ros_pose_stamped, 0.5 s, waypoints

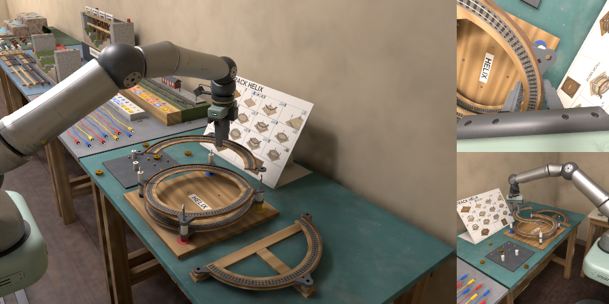R 703 43 162, 0 0 -100, 87 48 1, 35. Base. Camera 38 -886 691, 53 72 -45, 81 -59 3
pose: {position: {x: 0.7031, y: 0.0426, z: 0.1616}, orientation: {x: 0.508, y: 0.862, z: 0.003, w: 0.001}}
gripper: {position: 0.0345}
base: {forward: 0.0000, left: 0.0000, turn_left: 0.000}

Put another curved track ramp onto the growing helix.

pose: {position: {x: 0.7010, y: 0.0433, z: 0.1491}, orientation: {x: 0.508, y: 0.861, z: 0.004, w: -0.001}}
gripper: {position: 0.0246}
base: {forward: 0.0000, left: -0.0004, turn_left: 0.000}
